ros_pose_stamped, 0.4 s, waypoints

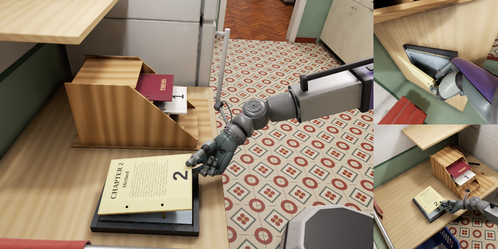R 682 422 96, 37 91 20, 21 12 -97, 3, tips 14 39 122, 23 58 122, 6 55 122, -8 29 64, -17 31 56. Base. Camera 530 846 576, 28 -73 -62, -92 -39 4
pose: {position: {x: 0.6818, y: 0.4216, z: 0.0955}, orientation: {x: -0.629, y: 0.078, z: -0.205, w: 0.746}}
gripper: {position: 0.0026}
thumb: {thumb_x: 0.0142, thumb_y: 0.0388, thumb_z: 0.1218}
index: {index_x: 0.0234, index_y: 0.0579, index_z: 0.1219}
middle: {middle_x: 0.0059, middle_y: 0.0550, middle_z: 0.1223}
ring: {ring_x: -0.0078, ring_y: 0.0290, ring_z: 0.0643}
little: {little_x: -0.0169, little_y: 0.0312, little_z: 0.0563}
base: {forward: 0.0000, left: 0.0000, turn_left: 0.000}

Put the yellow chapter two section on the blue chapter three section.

pose: {position: {x: 0.6834, y: 0.4209, z: 0.0834}, orientation: {x: -0.627, y: 0.078, z: -0.202, w: 0.748}}
gripper: {position: 0.0000}
thumb: {thumb_x: 0.0126, thumb_y: 0.0576, thumb_z: 0.1130}
index: {index_x: 0.0218, index_y: 0.0515, index_z: 0.1207}
middle: {middle_x: 0.0058, middle_y: 0.0512, middle_z: 0.1210}
ring: {ring_x: -0.0080, ring_y: 0.0283, ring_z: 0.0641}
little: {little_x: -0.0166, little_y: 0.0312, little_z: 0.0568}
base: {forward: -0.0007, left: 0.0004, turn_left: -0.001}
